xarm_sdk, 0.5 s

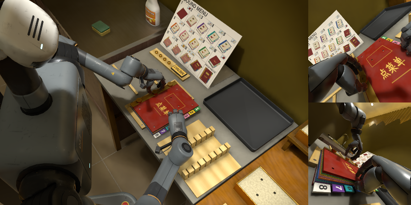R 424 260 42, 7 64 -77, 8 76 64, 12, tips 17 32 123, 25 61 125, 6 61 124, -14 61 121. L 371 428 69, -1 1 -100, -91 -40 0, 36, tips 17 -20 123, 26 -73 125, 6 -73 124, -13 -40 66. Base. Camera 261 -395 1042, 8 61 -79, 99 -13 -1
right.set_servo_cartesian([424.5, 260.4, 41.7, 140.2, 0.2, 173.8])
right.set_gripper_position(108)
right.move_thumb(16.8, 32.4, 123.4)
right.move_index(24.8, 61.2, 124.8)
right.move_middle(5.6, 61.0, 124.4)
right.move_ring(-13.9, 61.4, 120.8)
left.set_servo_cartesian([370.7, 427.8, 69.0, 179.7, 0.6, -66.1])
left.set_gripper_position(321)
left.move_thumb(17.2, -20.2, 123.4)
left.move_index(25.9, -73.4, 124.6)
left.move_middle(5.6, -72.6, 124.5)
left.move_ring(-13.1, -40.5, 66.5)
base.move(0.0, 0.0, 0.0)

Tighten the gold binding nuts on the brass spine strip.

right.set_servo_cartesian([424.2, 261.5, 41.4, 140.2, 0.2, 173.8])
right.set_gripper_position(86)
right.move_thumb(18.2, 34.6, 123.0)
right.move_index(24.6, 61.8, 124.7)
right.move_middle(5.6, 60.3, 124.4)
right.move_ring(-13.4, 60.7, 120.7)
left.set_servo_cartesian([370.9, 428.0, 58.9, 179.8, 0.5, -66.5])
left.set_gripper_position(320)
left.move_thumb(16.9, -20.0, 123.3)
left.move_index(25.9, -73.5, 124.5)
left.move_middle(5.6, -72.8, 124.5)
left.move_ring(-13.3, -40.4, 66.6)
